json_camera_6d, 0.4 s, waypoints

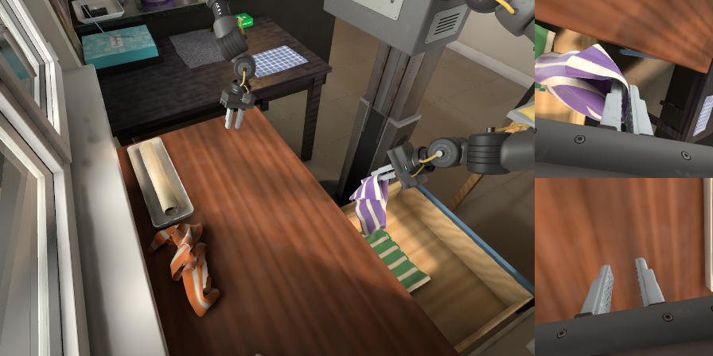R -126 -194 1084, -25 83 50, -82 9 -57, 29. L 318 -7 856, -48 25 84, -38 -92 6, 7. Camera 1606, -1 -65 -76
{"right": {"position": [-0.126, -0.194, 1.084], "rotation": [0.516, 0.556, -0.652, -0.818, 0.093, -0.567], "gripper": 0.029}, "left": {"position": [0.318, -0.007, 0.856], "rotation": [-0.787, 0.293, -0.544, -0.382, -0.922, 0.057], "gripper": 0.007}}

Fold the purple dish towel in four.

{"right": {"position": [-0.126, -0.194, 1.084], "rotation": [0.516, 0.556, -0.652, -0.818, 0.093, -0.567], "gripper": 0.030}, "left": {"position": [0.290, -0.059, 0.863], "rotation": [-0.777, 0.311, -0.547, -0.362, -0.932, -0.017], "gripper": 0.004}}
